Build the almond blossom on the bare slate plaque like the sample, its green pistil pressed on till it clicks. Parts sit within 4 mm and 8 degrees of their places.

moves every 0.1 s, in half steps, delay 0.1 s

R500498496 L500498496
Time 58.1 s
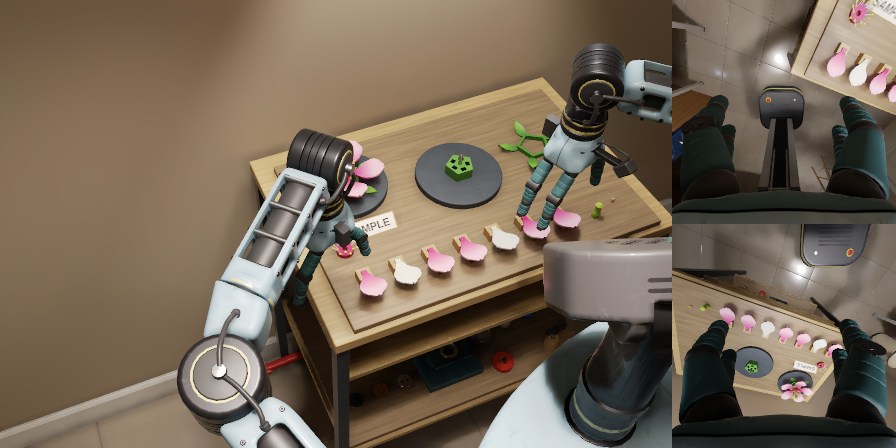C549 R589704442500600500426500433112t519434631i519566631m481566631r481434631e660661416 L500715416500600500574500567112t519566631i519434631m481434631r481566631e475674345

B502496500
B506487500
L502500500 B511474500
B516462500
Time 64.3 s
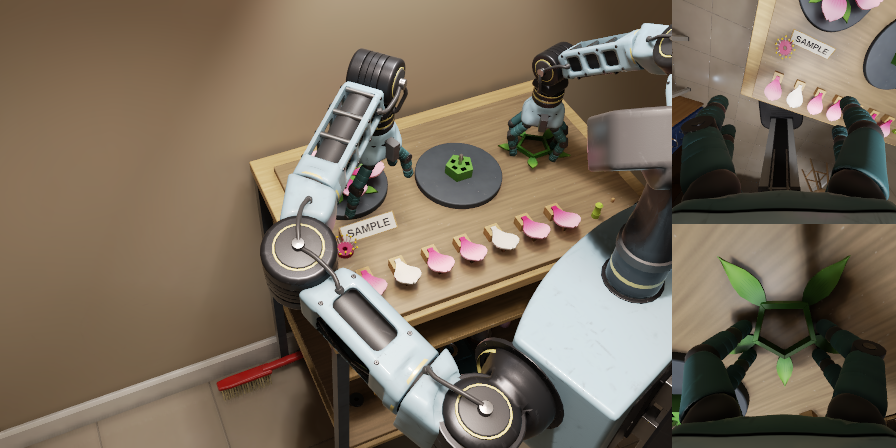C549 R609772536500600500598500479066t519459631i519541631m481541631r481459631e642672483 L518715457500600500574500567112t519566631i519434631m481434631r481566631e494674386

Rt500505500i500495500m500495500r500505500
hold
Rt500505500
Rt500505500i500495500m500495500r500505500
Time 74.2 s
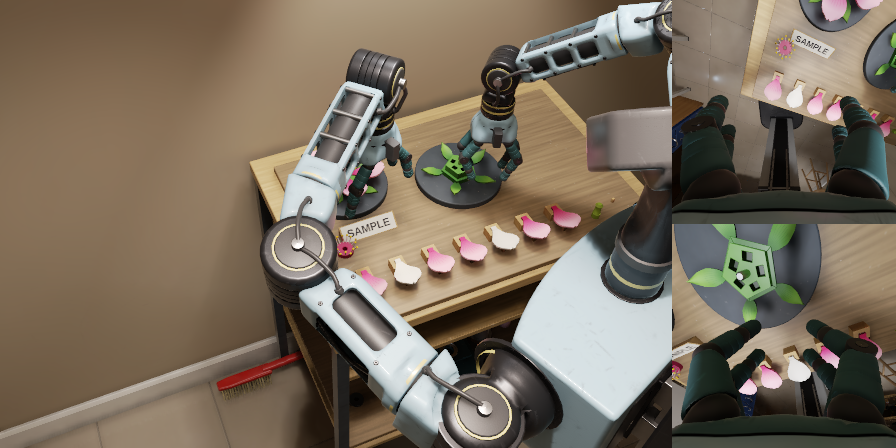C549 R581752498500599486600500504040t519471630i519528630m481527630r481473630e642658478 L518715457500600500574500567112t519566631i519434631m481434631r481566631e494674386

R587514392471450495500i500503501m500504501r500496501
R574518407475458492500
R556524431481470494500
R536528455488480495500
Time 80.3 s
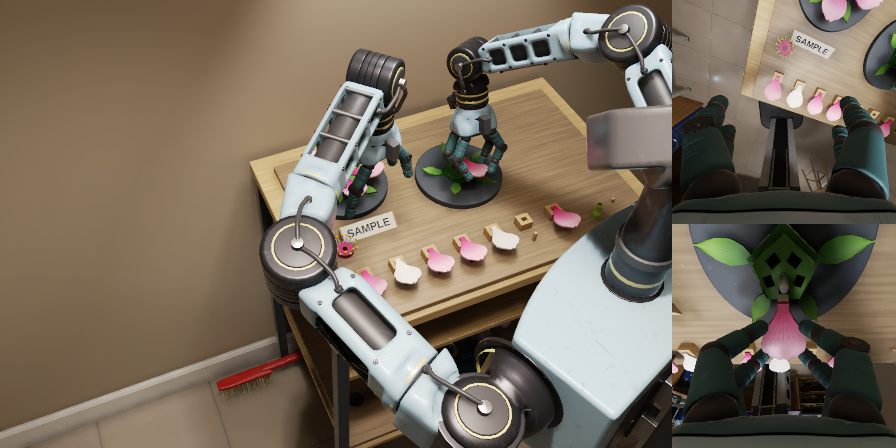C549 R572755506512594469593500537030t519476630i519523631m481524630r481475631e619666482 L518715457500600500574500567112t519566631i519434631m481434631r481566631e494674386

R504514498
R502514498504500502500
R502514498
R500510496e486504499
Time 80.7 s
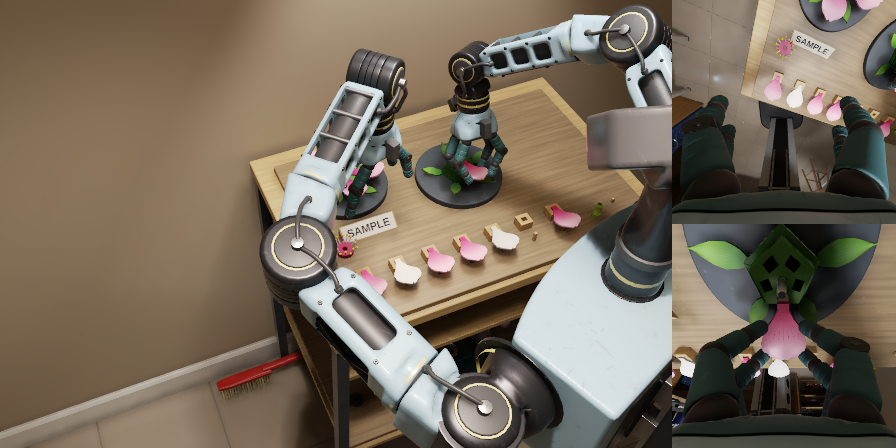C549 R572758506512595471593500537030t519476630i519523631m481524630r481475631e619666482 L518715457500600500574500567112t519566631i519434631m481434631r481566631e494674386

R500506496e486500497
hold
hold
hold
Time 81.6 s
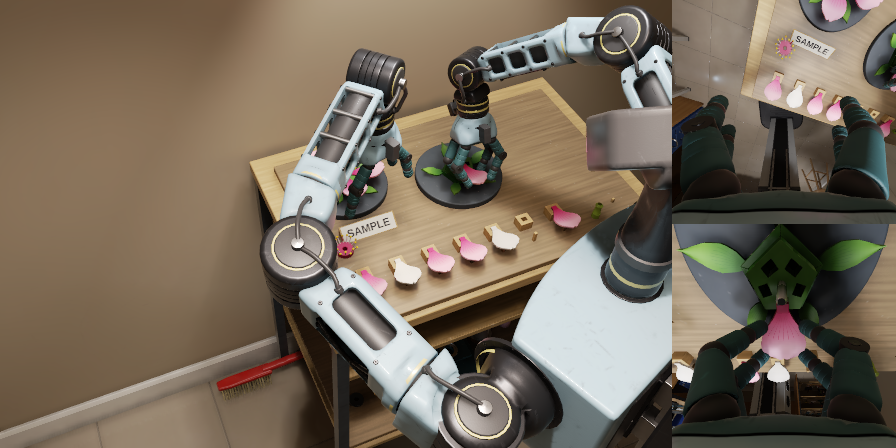C549 R572760506511595471593500537030t519476630i519523631m481524630r481475631e617666482 L518715457500600500574500567112t519566631i519434631m481434631r481566631e494674386

Rt500499500i500501500m500501500r500499500
R502500496t500498500i500502500m500502500r500498500
hold
hold
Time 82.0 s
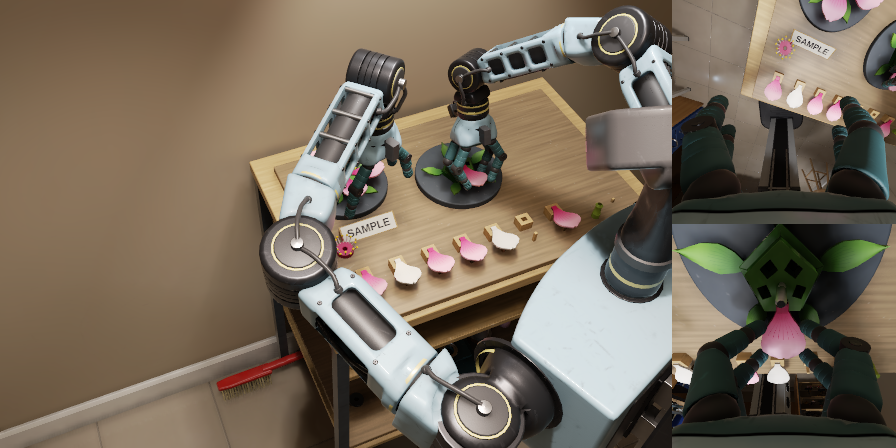C549 R572761506511595471593500537034t519474630i519525631m481526631r481473631e617666482 L518715457500600500574500567112t519566631i519434631m481434631r481566631e494674386

hold
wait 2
R498486498
R498472496t500498500i500502500m500502500r500498500e508498501
R497458484e522490500
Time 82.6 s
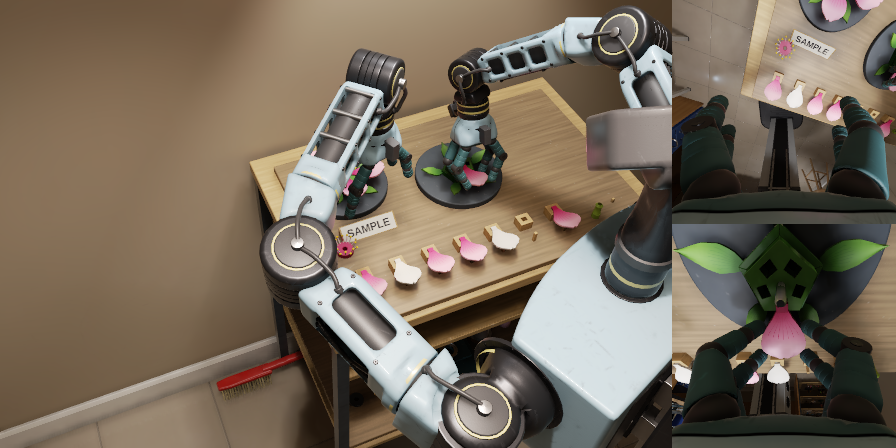C549 R572759506512595471593500537036t519473630i519525631m481527631r481472631e617665481 L518715457500600500574500567112t519566631i519434631m481434631r481566631e494674386

R497452464t500498500i500504500m500502500e530486501
R494460428498500500500t500498500m500502500
R488474393498500498500i500503500
R486490365496500498500e518480494
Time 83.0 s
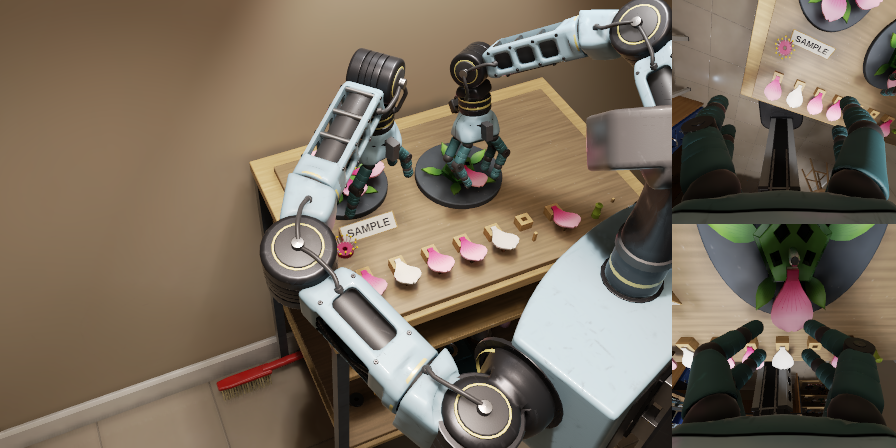C549 R571753496511595471593500537042t519471630i519529631m481529631r481471631e623661481 L518715457500600500574500567112t519566631i519434631m481434631r481566631e494674386

R483502351496500498500r500499500e510486495
R485510355496500498500e498492496
R486518367496500498500e486500499
R491524396e486516505
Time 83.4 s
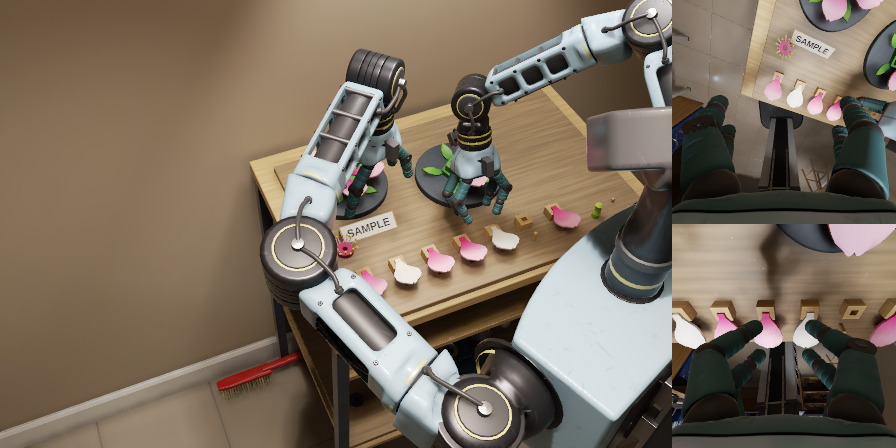C549 R568754472513595470593499537043t519471630i519530631m481529631r481470631e624658480 L518715457500600500574500567112t519566631i519434631m481434631r481566631e494674386

R494528430496500500500
R497526462
R499520484
hold
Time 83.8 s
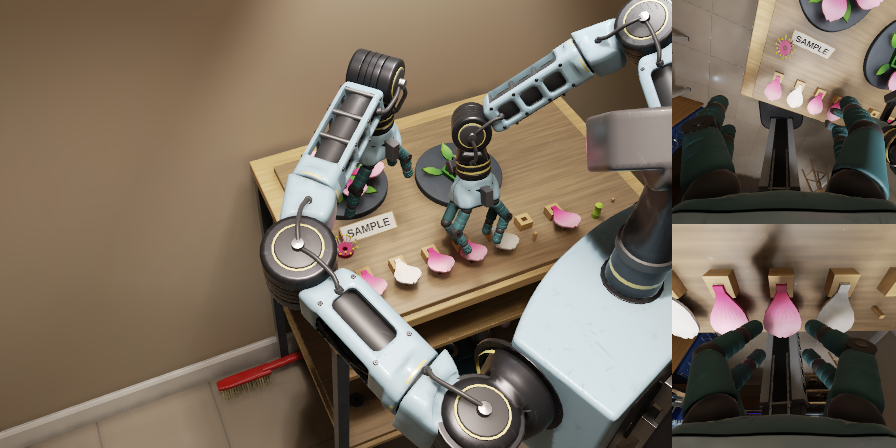C549 R568759463513594469593500537043t519470630i519530631m481529631r481470631e622661481 L518715457500600500574500567112t519566631i519434631m481434631r481566631e494674386

hold
Rt500499501
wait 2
R498510498
R496522500
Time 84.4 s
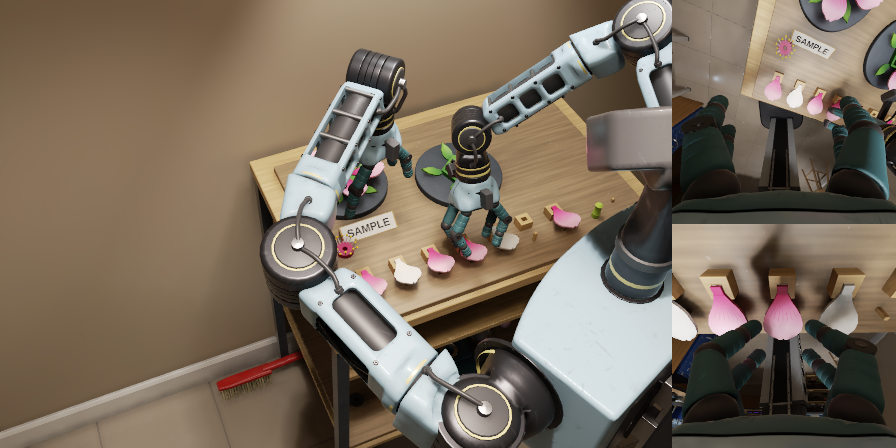C549 R568759463513594468593500537044t519469631i519530631m481529631r481470631e622661481 L518715457500600500574500567112t519566631i519434631m481434631r481566631e494674386

R496532500
R498534500
R500526498
R502518498
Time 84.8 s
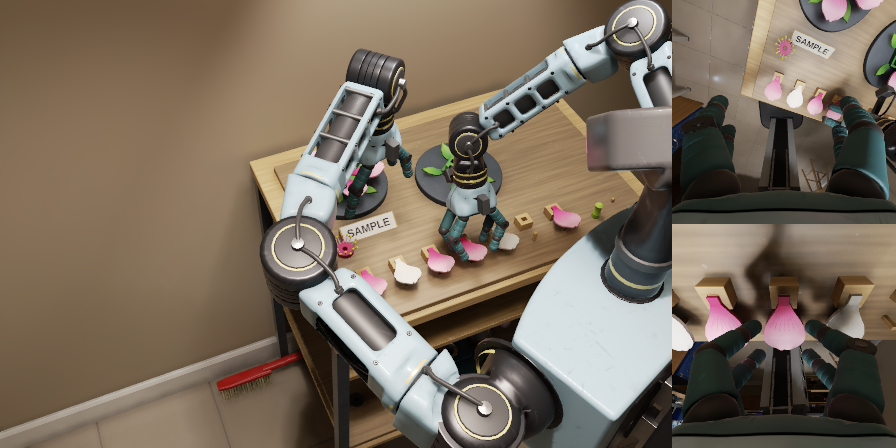C549 R567765464513594468593500537044t519469631i519530631m481529631r481470631e619664481 L518715457500600500574500567112t519566631i519434631m481434631r481566631e494674386

hold
R502504498
hold
Rt500505500i500495500m500496500r500504500
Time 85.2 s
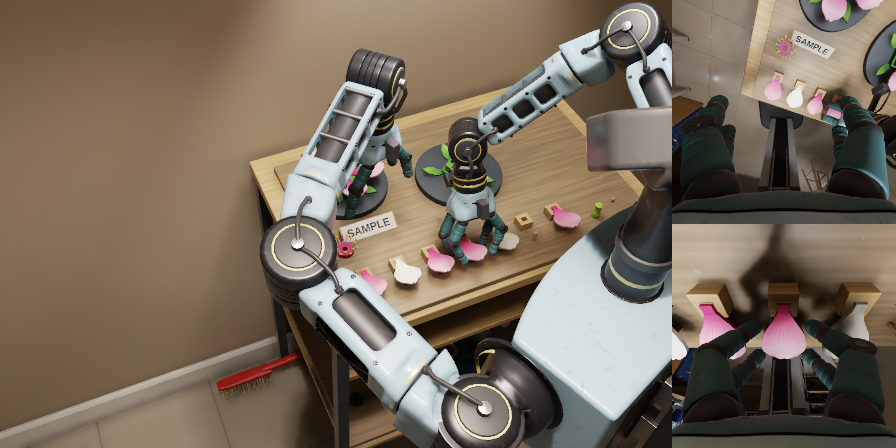C549 R567767464513594468593500537044t519469631i519530631m481529631r481470631e618665482 L518715457500600500574500567112t519566631i519434631m481434631r481566631e494674386

hold
Rt500505500i500495500m500496500r500504500
Rt500506500i500495500m500496500r500504500
Rt500506500i500495500m500501500r500499500
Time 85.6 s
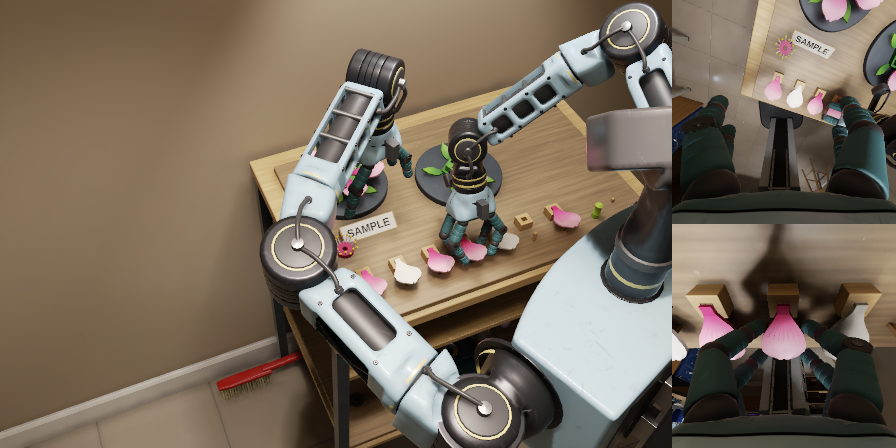C549 R567767464513594468593500537034t519475631i519525631m481527631r481473631e618665482 L518715457500600500574500567112t519566631i519434631m481434631r481566631e494674386

Rt500501500i500498500m500499500r500501500
Rt500504498i500493498m500493498r500507498
Rt500506498i500490497m500488498r500510498
Rt500506498m500490498
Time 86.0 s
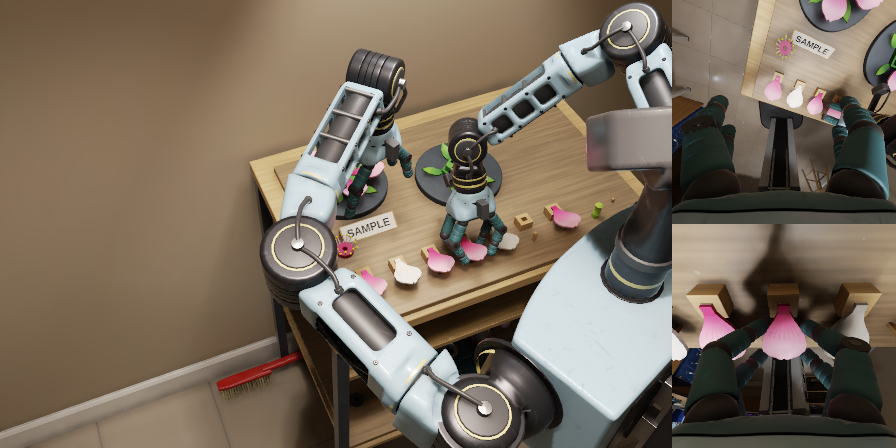C549 R567767464513594468593500537031t519476631i519524631m481526631r481474631e618665482 L518715457500600500574500567112t519566631i519434631m481434631r481566631e494674386

hold
hold
R500496496506500501500
R501492494512500505500
R501478494
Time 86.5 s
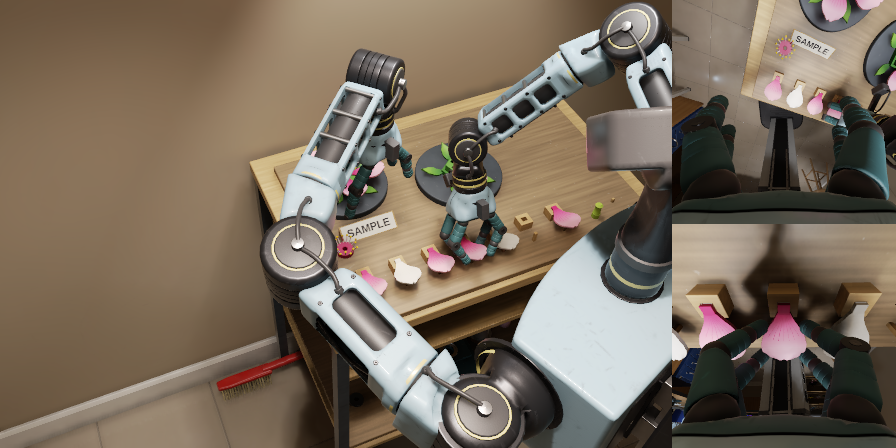C549 R567766464512595470593500537031t519477631i519523631m481525631r481475631e618663481 L518715457500600500574500567112t519566631i519434631m481434631r481566631e494674386

R502460498506498503500
R503436506502494500500
R506420520500486500500t500506498i500490497m500491498
R510420545500468498500t500507498i500489497m500490497r500508498
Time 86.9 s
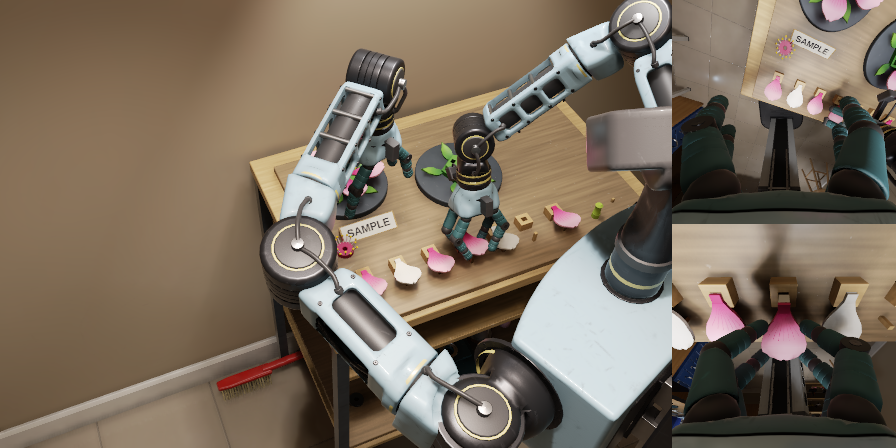C549 R567759464511596474592500539031t519477631i519524631m481525631r481475631e623658480 L518715457500600500574500567112t519566631i519434631m481434631r481566631e494674386

R517436573498450498500i500488497m500489497r500510498
R523460602498430496500t499508498i500487496m500488497r500511497
R529480624496418496500m500489497
R532492636498408496500
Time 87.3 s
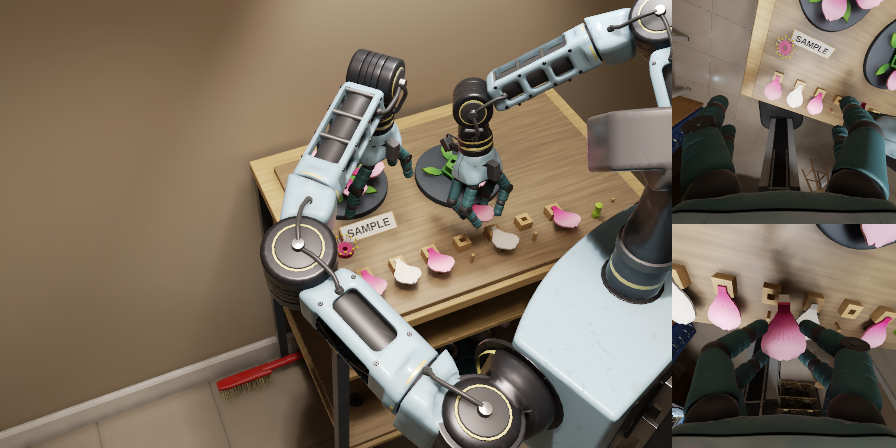C549 R570749478519596478576500565030t519477631i519523631m481524630r481476630e625658480 L518715457500600500574500567112t519566631i519434631m481434631r481566631e494674386

R533498640497406494500
R535500637499406494500
R534504631501410494500
R530510614502420496500
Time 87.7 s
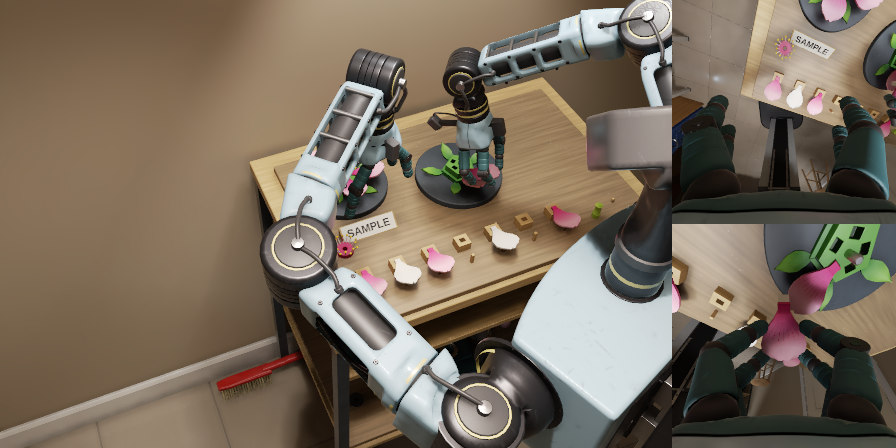C549 R576749502530595489531501595030t519477631i519523631m481524630r481476630e622662481 L518715457500600500574500567112t519566631i519434631m481434631r481566631e494674386

R525518594502434496500
R516526563502456496500
R509532537504474498500
R503530516e478510500
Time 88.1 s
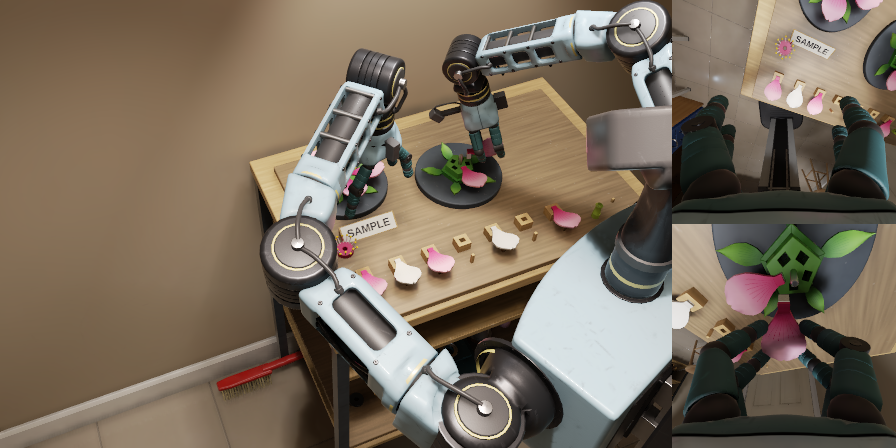C549 R580752518534594500496501600030t519477631i519523631m481524630r481476630e620666482 L518715457500600500574500567112t519566631i519434631m481434631r481566631e494674386

R500520504502494500500e480502498
R500510498e484500497
Re492502499
hold
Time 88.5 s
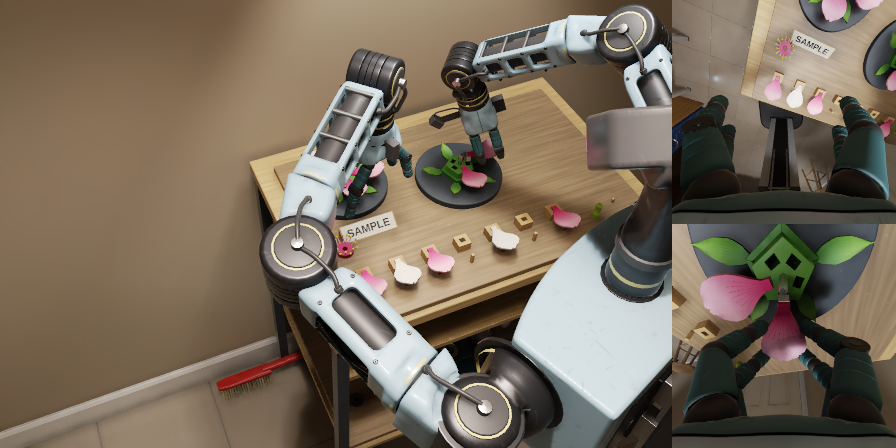C549 R580756519534594502493500600030t519477631i519523631m481524630r481476630e618666482 L518715457500600500574500567112t519566631i519434631m481434631r481566631e494674386

hold
R502504496501500506500
R502508496501500510500
R502512496
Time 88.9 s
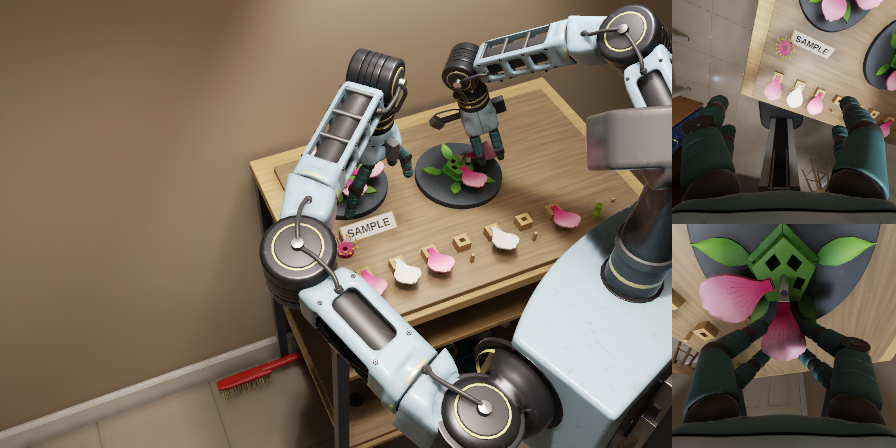C549 R580756519532595503492500600030t519477631i519523631m481524630r481476630e619666482 L518715457500600500574500567112t519566631i519434631m481434631r481566631e494674386

R502514496501498506500
R500514496
R500512498e488502499
hold
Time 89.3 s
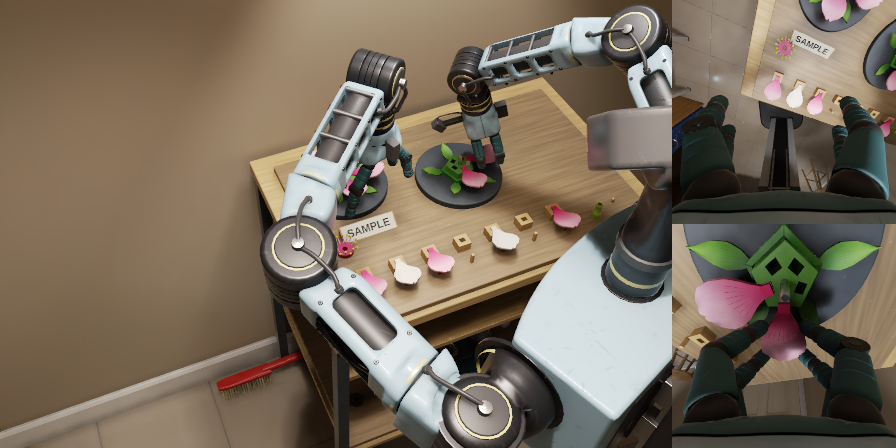C549 R580759519530595503492500600030t519477631i519523631m481524630r481476630e620666482 L518715457500600500574500567112t519566631i519434631m481434631r481566631e494674386

hold
hold
hold
R498508496
R498512496e484506499
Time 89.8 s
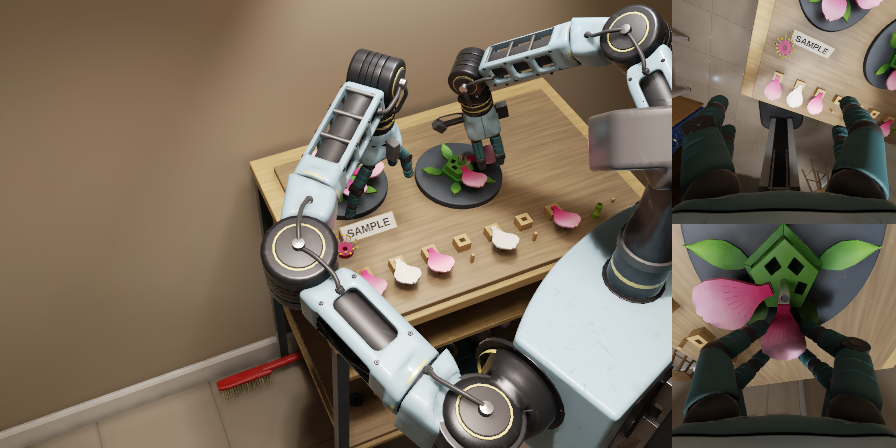C549 R580759519529596503492499600030t519477631i519523631m481524630r481476630e619666482 L519715457500600500574500567112t519566631i519434631m481434631r481566631e494674386

R498516496e480504498
R498514496t500506499i500491498m500491498r500507499e480500496
Rt500501500i500498500m500497500r500502500
Rt500497500i500503500m500501500r500499500
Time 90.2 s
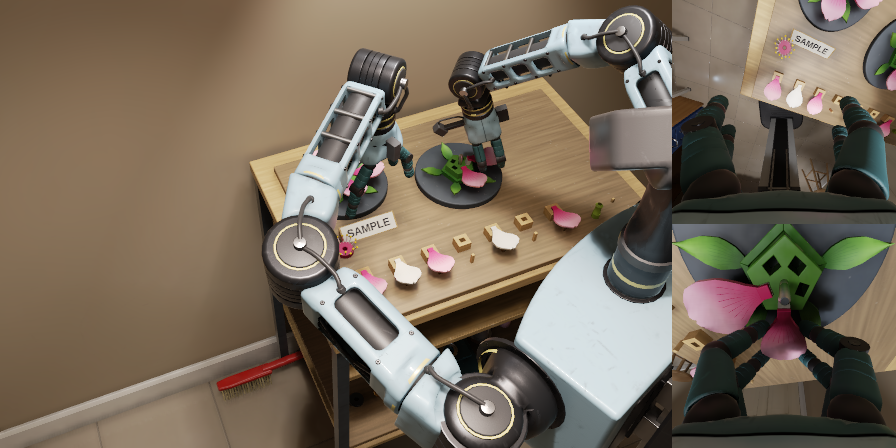C549 R581762519530595503492500600026t519478630i519521630m481524631r481476631e617666482 L519715457500600500574500567112t519566631i519434631m481434631r481566631e494674386

Rt500496500i500505500m500503500r500498500
Ri500504500
Rt500498500
hold
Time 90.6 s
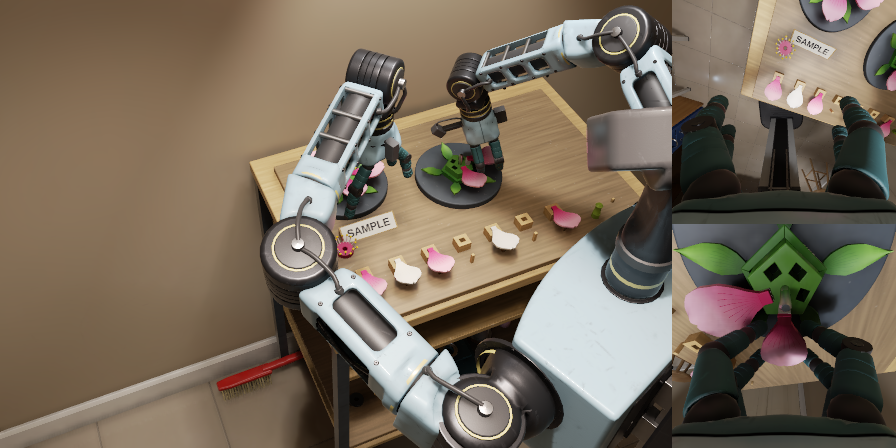C549 R580762519530595503491500600034t519475630i519525630m481527631r481473631e616666481 L518715457500600500574500567112t519566631i519434631m481434631r481566631e494674386

Rt500499500
Rt500498500m500499499r500501499
Rm500499499
Rm500499500r500501500
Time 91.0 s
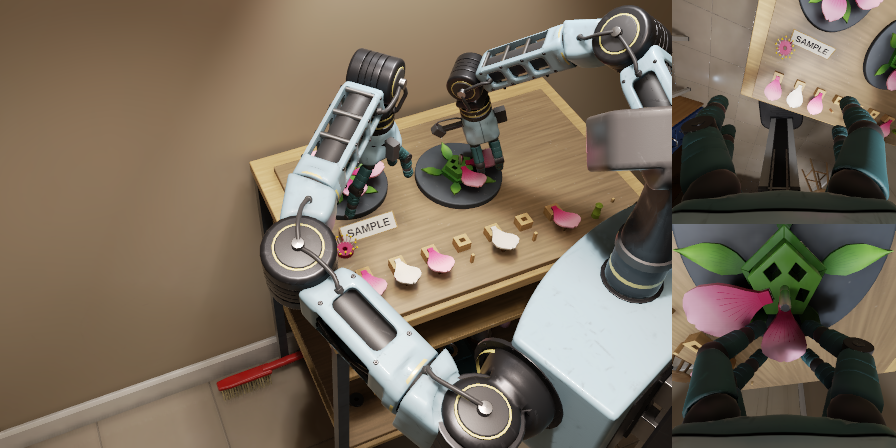C549 R580762519529596503492500600036t519474630i519526630m481527630r481474631e617666481 L518715457500600500574500567112t519566631i519434631m481434631r481566631e494674386

hold
hold
R500486496t500499501e504502502
R500472496500502500500t500497501i500503500m500502500r500498500e514500503
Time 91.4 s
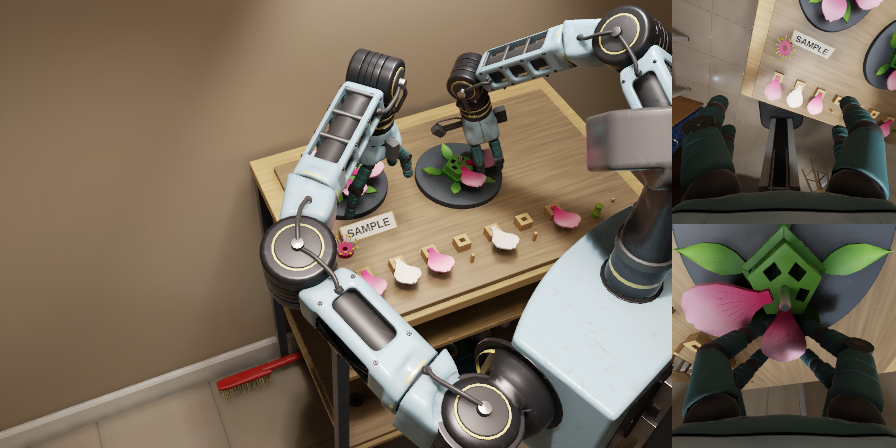C549 R580762519530595503492500600036t519474630i519526630m481527631r481474631e617666482 L518715457500600500574500567112t519566631i519434631m481434631r481566631e494674386

R505456491502506500500e522492502
R513450485502514500500t500498500m500502500
R529456467500530498500i500502500m500502500r500498500
R546468450500548498500r500498500
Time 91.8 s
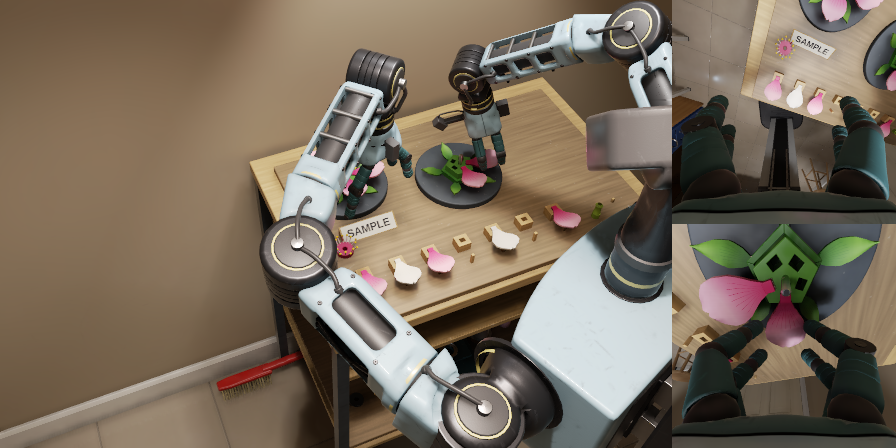C549 R581755518529596502497499600041t519471631i519528630m481528631r481472631e622662481 L518715457500600500574500567112t519566631i519434631m481434631r481566631e494674386

R564484430498568496500
R577494417498582496500i500501501
R586502410498590496500
R590504406498594498500
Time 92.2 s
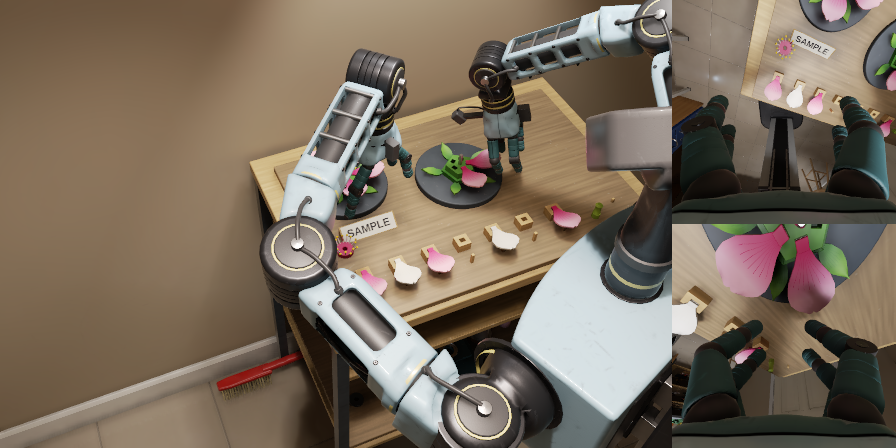C549 R592752506529595490535499594043t519470631i519530631m481529631r481471631e635658480 L518715457500600500574500567112t519566631i519434631m481434631r481566631e494674386

R588506406496594498500
R584508408496590498500
R575512417496580496500
R562518430496566496500
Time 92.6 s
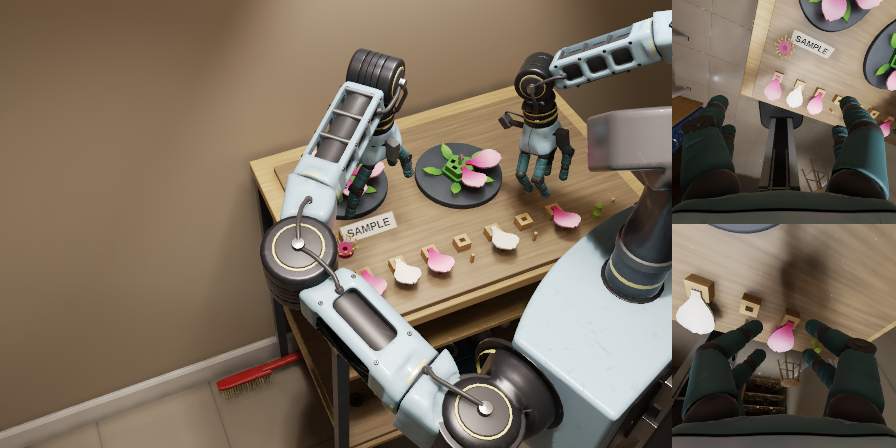C549 R607754491519595475579500562043t519470631i519530631m481529631r481471631e655659474 L518715457500600500574500567112t519566631i519434631m481434631r481566631e494674386

R541524448496546498500
R525526466498528498500
R512522481498514498500
R507516491
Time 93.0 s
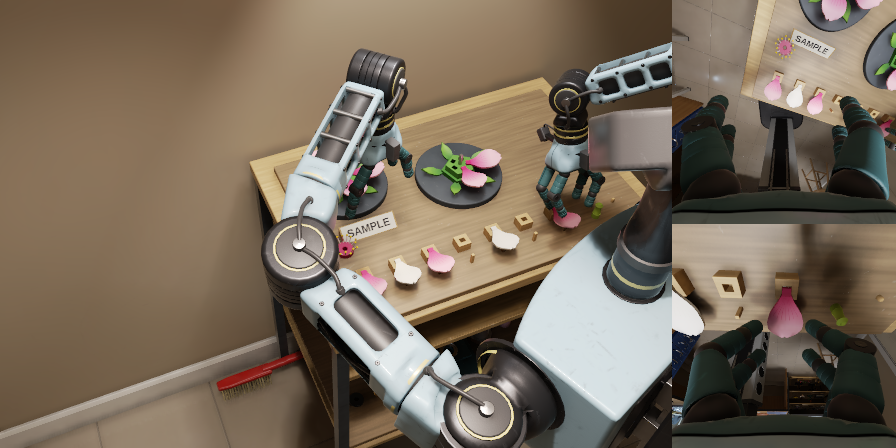C549 R614758483513594469592500539043t519470631i519530631m481529631r481471631e663661471 L518715457500600500574500567112t519566631i519434631m481434631r481566631e494674386

R504510496
hold
hold
hold
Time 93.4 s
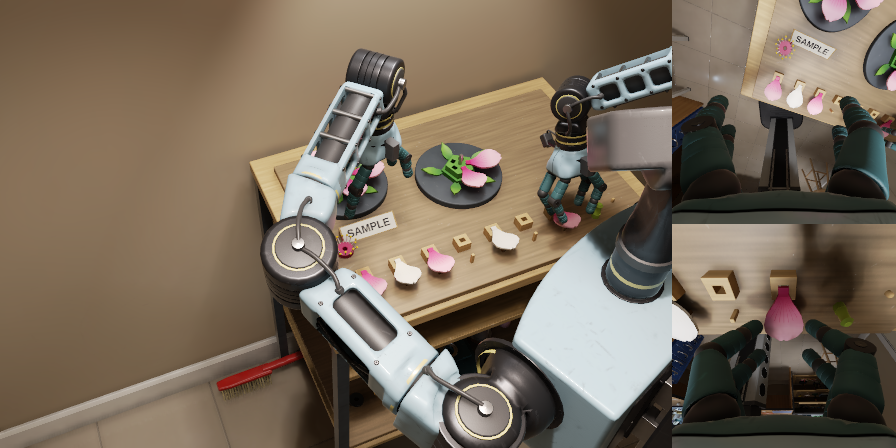C549 R615760482513594469593500538043t519470631i519530631m481529631r481471631e663662472 L518715457500600500574500567112t519566631i519434631m481434631r481566631e494674386

hold
R500508498
R500520500
R500530500
R500532500502502500500
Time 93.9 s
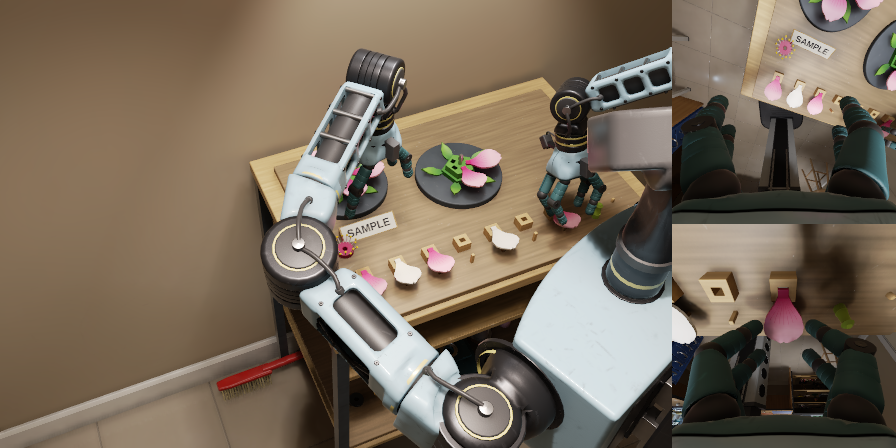C549 R615762483513594469593500538043t519470631i519530631m481529631r481471631e662664473 L518715457500600500574500567112t519566631i519434631m481434631r481566631e494674386

R500526498
R500518498
hold
R500502496500500502500
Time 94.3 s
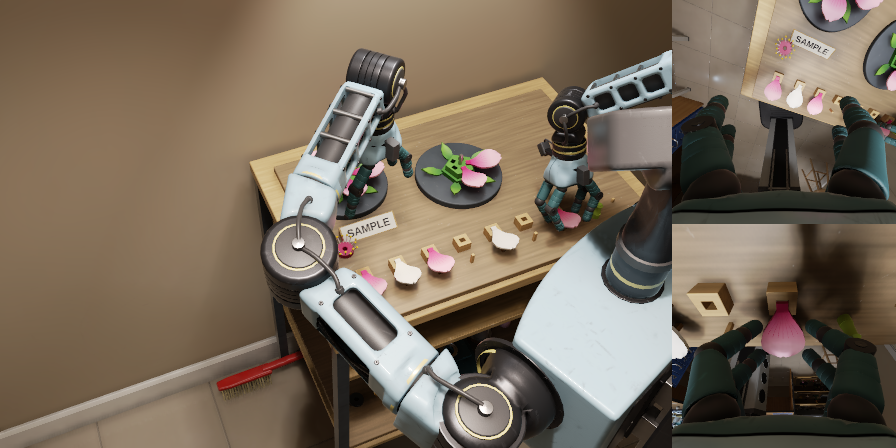C549 R614766483513594469593499537043t519470631i519530631m481529631r481471631e660665474 L518715457500600500574500567112t519566631i519434631m481434631r481566631e494674386

R502500496
Rt500505500i500494500m500496501r500504501
hold
Rt500505500m500496500r500505500
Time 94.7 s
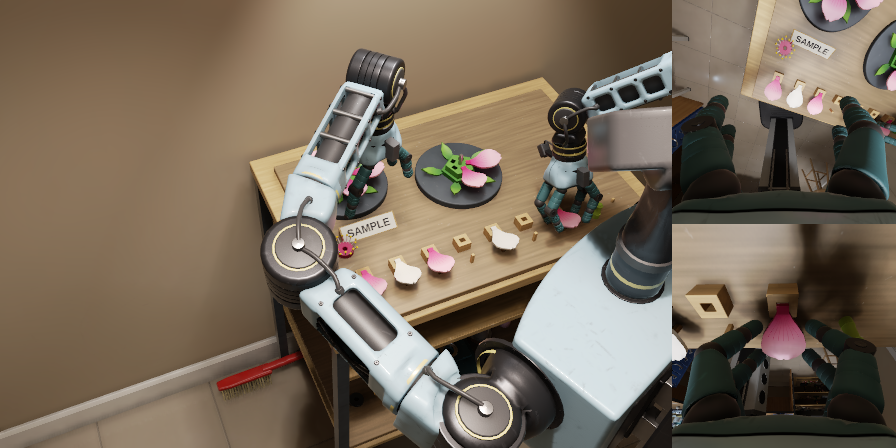C549 R615767483512594469593500537041t519471631i519529631m481529631r481471631e661666474 L518715457500600500574500567112t519566631i519434631m481434631r481566631e494674386

Rt500505500i500494500m500495500r500506500
Rt500501500i500494500m500499500r500501500
Rt500503499i500495499m500495499r500505499
Rt500506498i500490497m500489497r500510497
Rr500511497
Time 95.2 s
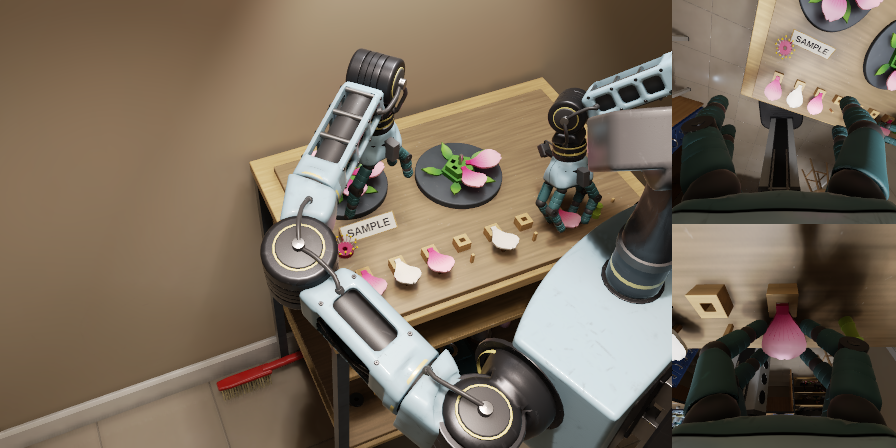C549 R615767483512594469593500537032t519476631i519524632m481526631r481474632e661666474 L518715457500600500574500567112t519566631i519434631m481434631r481566631e494674386

Rm500491498
hold
Ri500490497
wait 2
R502496496506500501500t500506498m500491497r500510497
R502492496510500503500i500489496r500511497
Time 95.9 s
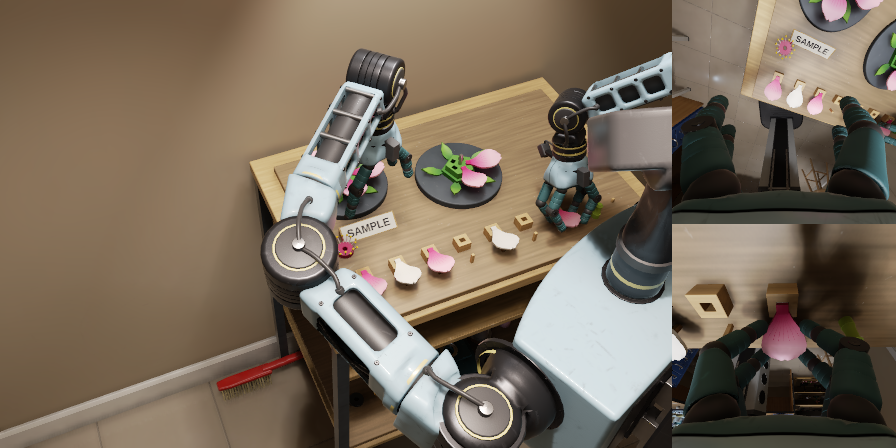C549 R615767483512594469593500537031t519476631i519523631m481524631r481475631e661665474 L518715457500600500574500567112t519566631i519434631m481434631r481566631e494674386

R501474494510500505500t500507498
R498454496m500491498
R488430501504506502500
R475416510500516498500t499508498i500487496m500490498r500512497
